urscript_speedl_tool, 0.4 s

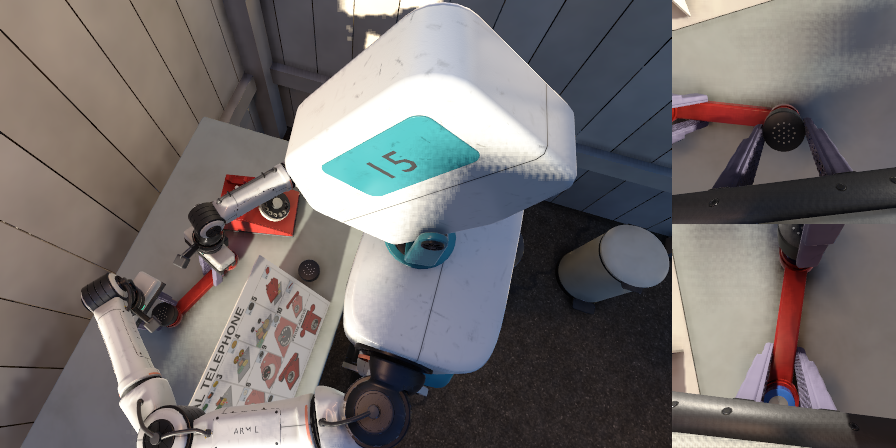R -341 1039 254, -21 95 -24, -75 0 66, 31. L -437 991 147, 0 100 1, -45 1 -89, 56. Base. Camera 1058, -1 93 36, 100 1 0

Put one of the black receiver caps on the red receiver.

speedl(in_tool([0.000, 0.000, 0.000, 0.00, 0.00, 0.00]), a=5) # right
rq_move(254) # right
speedl(in_tool([-0.002, 0.001, 0.041, -0.02, 0.01, 0.00]), a=5) # left
rq_move(163) # left
set_base([0.000, 0.000, 0.000])
